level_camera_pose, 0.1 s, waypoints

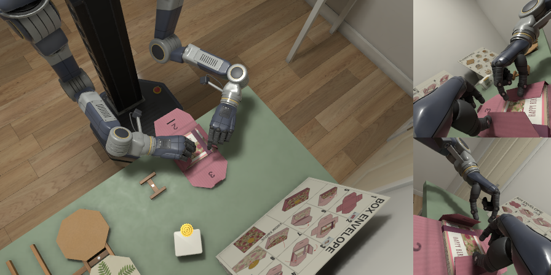R 15 949 337, 51 86 1, 86 -51 3, 13, tips 15 28 124, 15 68 125, 6 44 75, -10 41 66, -21 39 59. L 92 917 354, -19 82 -54, 25 58 78, 15, tips 14 -26 124, 15 -68 125, 6 -43 74, -10 -40 66, -22 -39 60. Base. Camera 985, 8 92 38, 100 -8 0
R504737334551586501586449503013t500500500i500500500m500500500r500500500l500500500 L523729338481582446525558578015t500500500i500500500m500500500r500500500l500500500 B500500500

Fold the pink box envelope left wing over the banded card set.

R503740334551586501586449503038t496475501i500500501m500500501 L518736335482582446525557578014t501498500
